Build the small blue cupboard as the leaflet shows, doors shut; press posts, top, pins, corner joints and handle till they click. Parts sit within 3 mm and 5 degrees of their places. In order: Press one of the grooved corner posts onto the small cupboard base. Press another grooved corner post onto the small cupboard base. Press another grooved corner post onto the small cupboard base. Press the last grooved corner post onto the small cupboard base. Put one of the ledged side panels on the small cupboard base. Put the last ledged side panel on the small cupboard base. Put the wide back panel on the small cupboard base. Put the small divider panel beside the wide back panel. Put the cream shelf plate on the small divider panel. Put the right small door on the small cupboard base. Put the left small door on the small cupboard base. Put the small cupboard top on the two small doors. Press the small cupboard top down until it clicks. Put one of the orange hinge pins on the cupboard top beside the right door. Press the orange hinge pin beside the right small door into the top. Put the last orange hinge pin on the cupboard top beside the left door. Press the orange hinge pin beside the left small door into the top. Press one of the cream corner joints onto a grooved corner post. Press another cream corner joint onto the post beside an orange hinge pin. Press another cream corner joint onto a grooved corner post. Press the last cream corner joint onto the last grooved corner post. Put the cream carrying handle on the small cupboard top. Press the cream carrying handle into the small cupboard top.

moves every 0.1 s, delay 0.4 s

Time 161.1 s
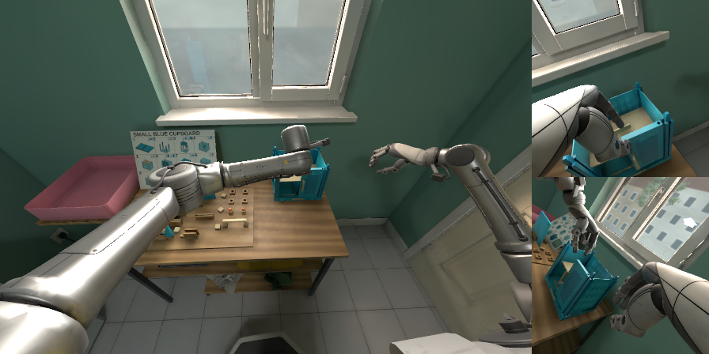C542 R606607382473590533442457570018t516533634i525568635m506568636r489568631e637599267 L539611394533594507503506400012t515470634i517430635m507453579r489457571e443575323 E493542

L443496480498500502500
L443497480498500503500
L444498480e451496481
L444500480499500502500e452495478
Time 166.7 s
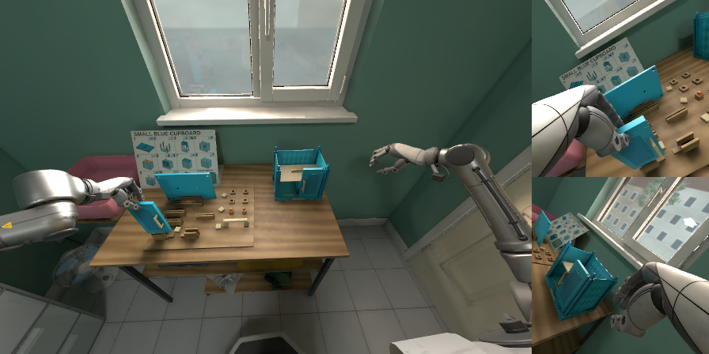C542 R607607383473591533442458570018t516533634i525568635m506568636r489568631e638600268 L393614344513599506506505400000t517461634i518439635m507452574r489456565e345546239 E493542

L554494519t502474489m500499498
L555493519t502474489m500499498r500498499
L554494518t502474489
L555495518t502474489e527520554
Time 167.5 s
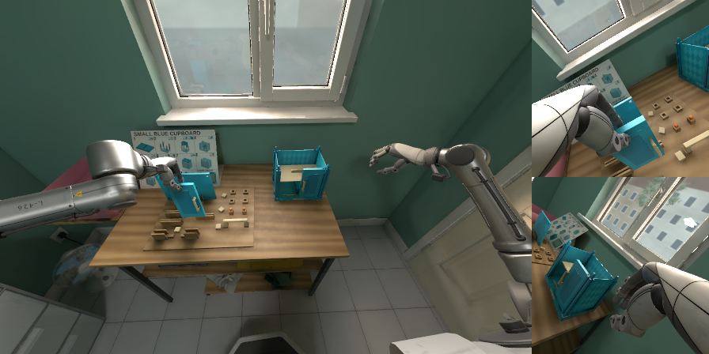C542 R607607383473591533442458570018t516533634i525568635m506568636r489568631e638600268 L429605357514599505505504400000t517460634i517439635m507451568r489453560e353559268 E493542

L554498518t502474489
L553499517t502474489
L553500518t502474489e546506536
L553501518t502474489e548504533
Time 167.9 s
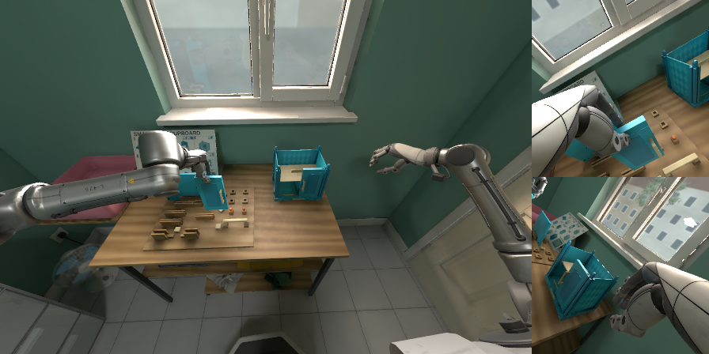C542 R607607382473591532442458570018t516533634i525568635m506568636r489568631e638600268 L452604365513599505505504400000t517460634i517439635m507451567r489453560e367565289 E493542

L553502518t502474489e549504529
L553504517t502474489e551504526
L552505517t502474489e551504522
L552506518t502474489e552504519
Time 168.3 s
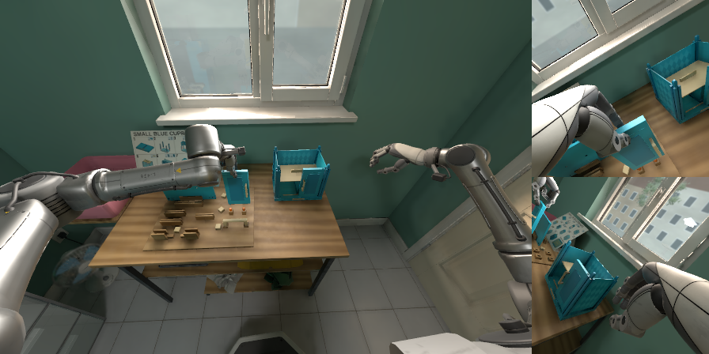C542 R607607382473591532442458570018t516533634i525568635m506568636r489568631e638600267 L474604373513599505505504400000t517460634i517439635m507451567r489453560e385569306 E493542

L552507518t502474489e553503516
L552509518t502474489e555503513
L551511517t502474489e554503509
L544514515t502474489e549505505
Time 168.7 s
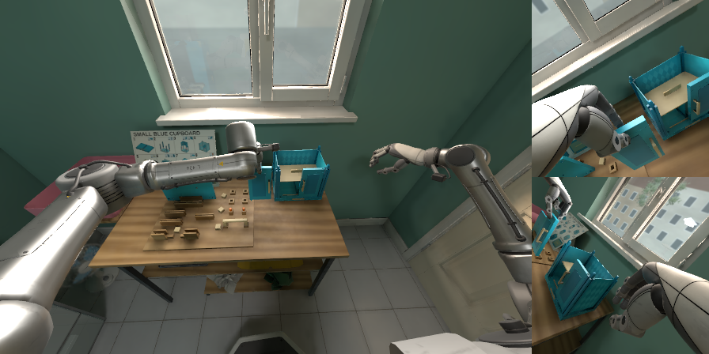C542 R607607382473591532442458570018t516533634i525568635m506568636r489568631e637600267 L496607381513599504505504400000t517460634i517439635m507451567r489453560e405570317 E493542

L536514512502500499500t502474489e541506502
L524514508t502474489e529506500
L513511505t502474489
L505507503t502474489
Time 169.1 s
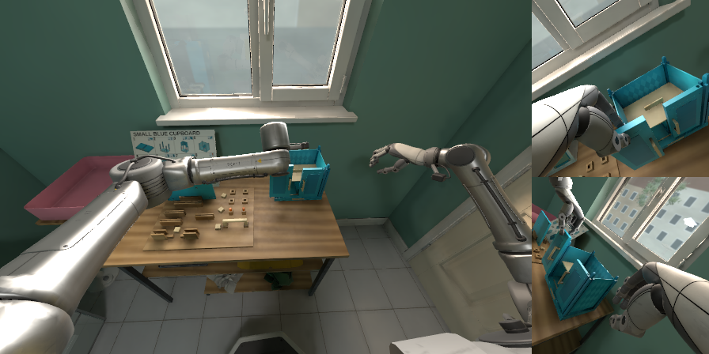C542 R606607382473591533442458570018t516533634i525568635m506568636r489568631e637600267 L517611388513599504505504400000t517460634i517439635m507451567r489453560e427571323 E493542

L502505501t502474489
L501503500t502474489
L500502499t502474489
Lt502474489
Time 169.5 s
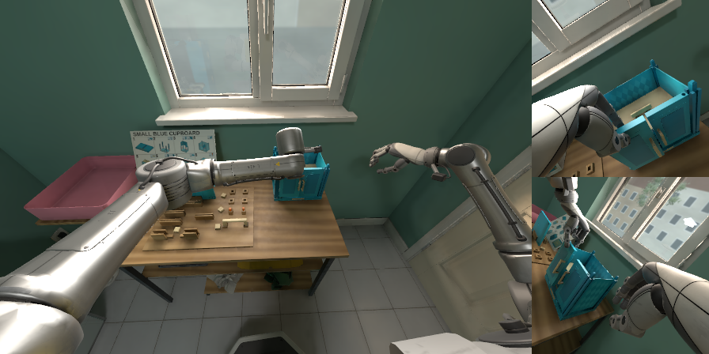C542 R606606382473591533442458570018t516533634i525568635m506568636r489568631e637600267 L527616392513599505505505400000t517460634i517439635m507451567r489453560e440572323 E493542

Lt502474489
Lt501474489
Lt501474489
Lt501474489
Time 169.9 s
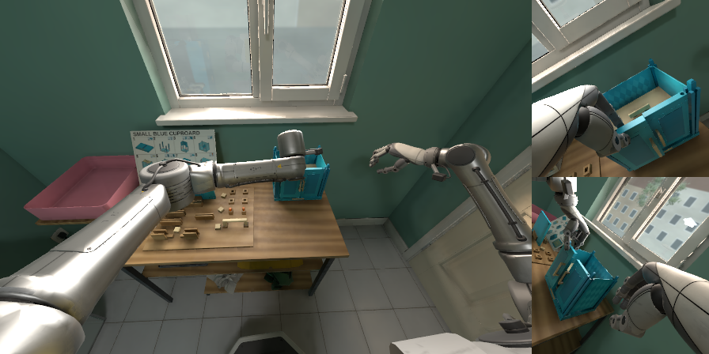C542 R606606382473591533442458570018t516533634i525568635m506568636r489568631e637600267 L528618392514599506505505400000t517460634i517439635m507451567r489453560e441573323 E493542

Lt501474489
Lt501474489
L498498498t501474489
Lt501474489
Lt501474489
Lt501474489
Lt501474489
L499499501t501474489
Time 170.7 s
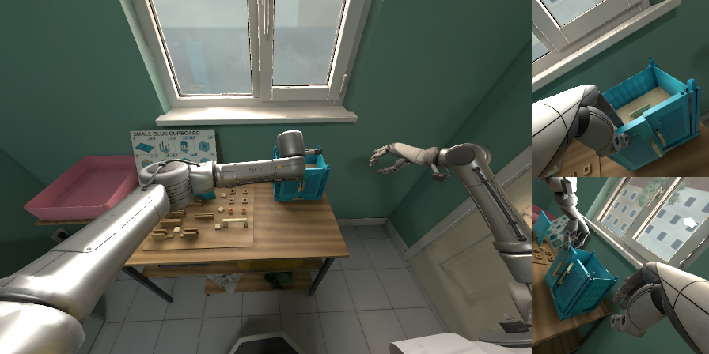C542 R606607382473591533442458570018t516533634i525568635m506568636r489568631e637600267 L527618392514599506505505400000t517460634i517439635m507451567r489453560e441573323 E493542

L499500506500499500500t501474489
L498501509t501474489
L498501509501499500500t501474489
L499500507501499500500t501474489
L500499504t501474489
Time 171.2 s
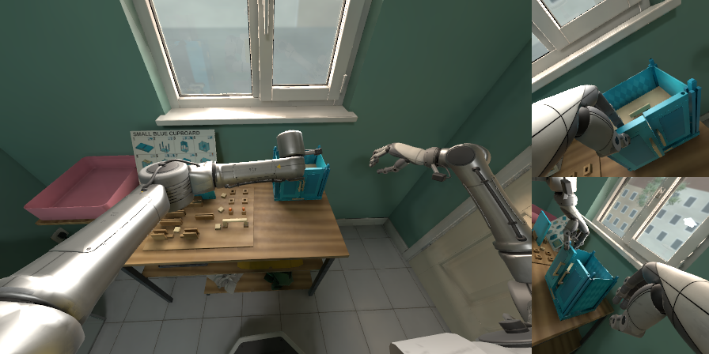C542 R606606382473591533442458570018t516533634i525568635m506568636r489568631e637600267 L527618393514599506505505400000t517460634i517439635m507451567r489453560e441573323 E493542

L499499501t501474489
Lt501474489
Lt501474489
Lt501474489
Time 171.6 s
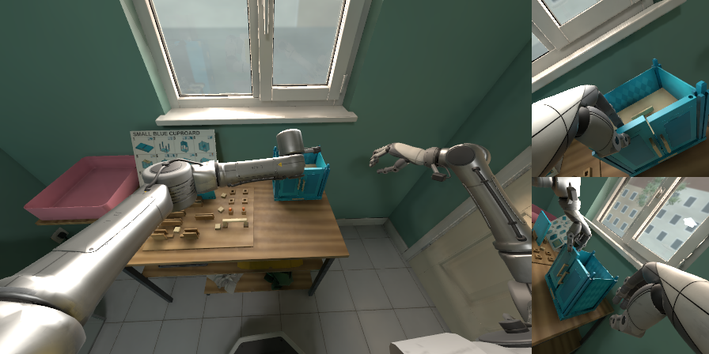C542 R606607382473591533442458570018t516533634i525568635m506568636r489568631e637600267 L527619397513599506507505400000t517460634i517439635m507451567r489453560e443573323 E493542

Lt501474489
L499499499t501474489
L500499500500501500500t501474489
L500501500t501474489
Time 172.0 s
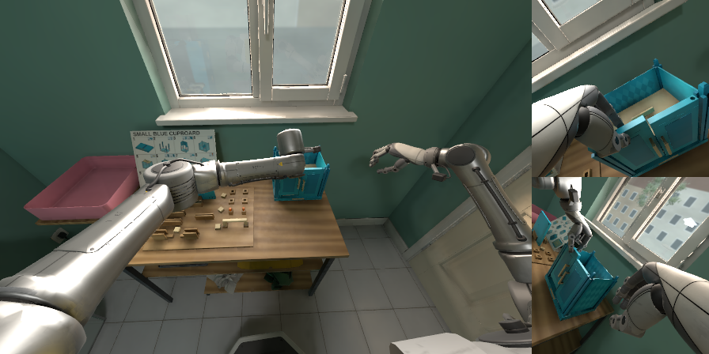C542 R606606382473591533442458570018t516533634i525568635m506568636r489568631e637600267 L527619397513599506507506400000t517460634i517439635m507451567r489453560e444573323 E493542

L499502499t501474489
L499504498t501474489
L499505499t501474489
L499507499t501474489
L498507498t501474489
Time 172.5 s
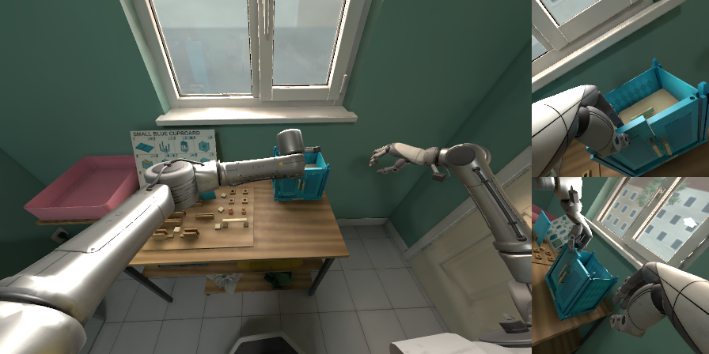C542 R606606382473591533442458570018t516533634i525568635m506568636r489568631e637600267 L527620398513599506506505400000t517460634i517439635m507451567r489453560e444573323 E493542

L497505498t501474489
L498502498t501474489
L498500499500500499500t501474489
Lt500474489
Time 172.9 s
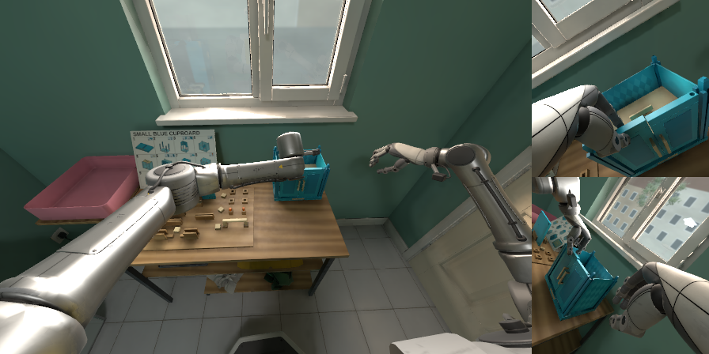C542 R606606382473591533442458570018t516533634i525568635m506568636r489568631e637600267 L527623398513599506506505400000t517460634i517439635m507451567r489453560e444575323 E493542

Lt500474489
Lt500487496i502514495
L499499499t500501500i500501500
Li500499500
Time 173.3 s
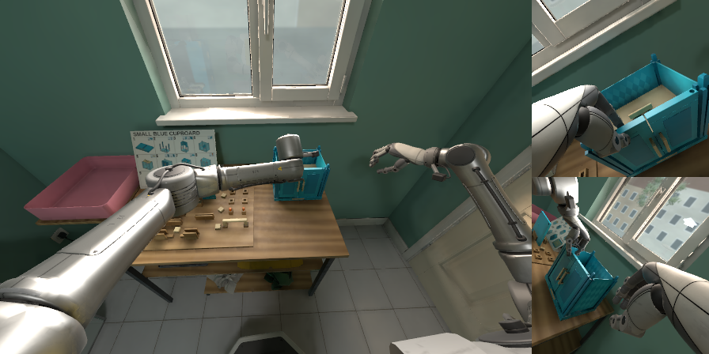C542 R606606382473591533442457570018t516533634i525568635m506568636r489568631e637600267 L527624398514599506506506400000t517460634i517439635m507451567r489453560e444576322 E493542

L499499498
Lt500500499i500499500
hold
Lt499504500i499496500m500500501
Lt499507500i499492499m500500502r500502505
Li499494500m500502507
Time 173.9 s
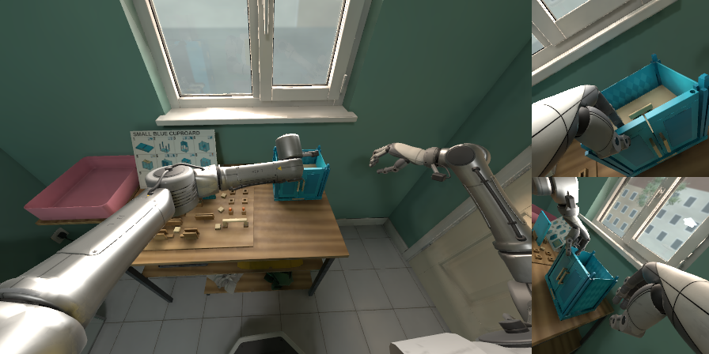C542 R606607382473591533442458570018t516533634i525568635m506568636r489568631e637600267 L527624397514599506506505400002t516463634i517437636m507451567r489453560e444576322 E493542

Lt500503500m500501505r500501506
Rt500499500i500502501m500499499 Lm500501507r500501506
Rt498490502i499513503m499492494r499495497 Lt500500501m500500506
Rt496475502i497529502m499480474r499480482 Lm500500506r500501503
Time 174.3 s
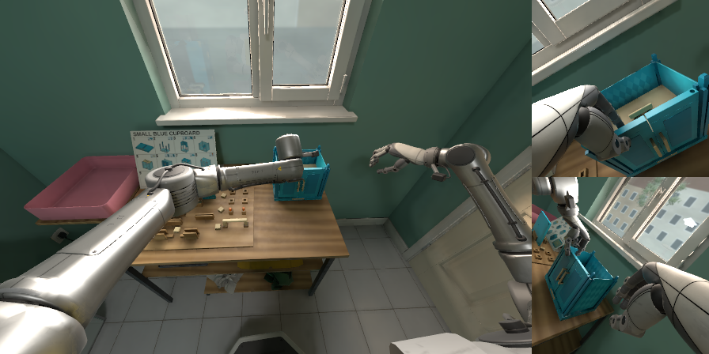C542 R606606382473591533442458570018t516533634i525568635m506568636r489568631e637600267 L527624397514599506506505400008t516467634i517433635m507451568r489454561e443576322 E493542

Rt494465500i495536499m500480457r500474462 Lm499500502r500501502
Rt495468497i494529496m501492460r502482453 Lm499500501
Ri494515496m501498477r501496465
Ri497505498r500503481 Lm500500501
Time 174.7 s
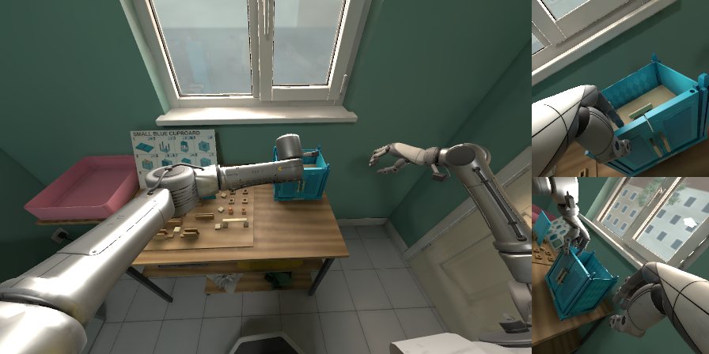C542 R606606382473591533442458570022t515530635i525572637m506565633r489567631e637600267 L527624397514599506506505400012t515470634i516429636m507453577r489456570e443576322 E493542

Rm500500495
Rr500501497
R497498499499501500500t501505501i500498501 L499494499
R494496499497502502500t501509501i499494500r500500499 L499487499
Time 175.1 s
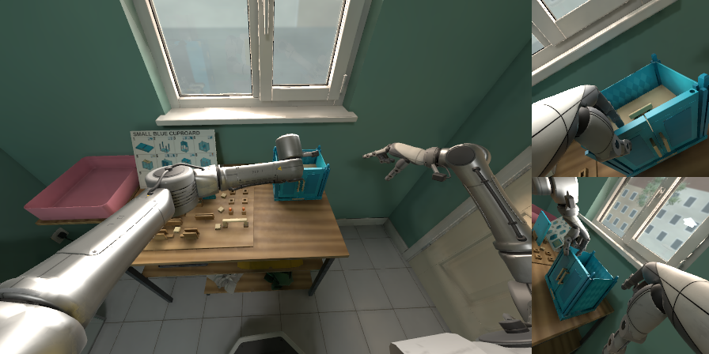C542 R606606382473591533442458570070t509492634i518611635m506547586r489541579e637600267 L527624397514599506506505400012t515470635i516429636m506453580r489457571e443576322 E493542

R483493501495504504500t502511500i500491500 L493476499500500499500e494486504
R467491503493506506500t502510500i500491500 L483466498500500497500e481482505
R452491505492506506500t502509500i500491500 L469464498500500495500
R445493505492505506500t502510500i500490500 L455472498499501494500
